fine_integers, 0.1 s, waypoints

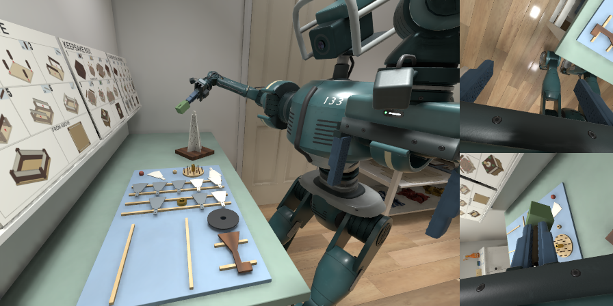R 274 -627 1086, 78 34 -52, -18 -67 -72, 7. L 332 301 1072, 0 0 -100, 0 -100 0, 110. Base. Camera 612 413 1209, -46 -82 -34, -88 48 4
27445,-62731,108632,-21987,6584,-9853,713,33155,30074,107225,31374,49,-20,11000,0,0,0

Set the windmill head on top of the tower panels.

23466,-66882,109723,-20455,7236,-10962,49,33154,30064,107175,31383,49,-19,11000,10,16,-5
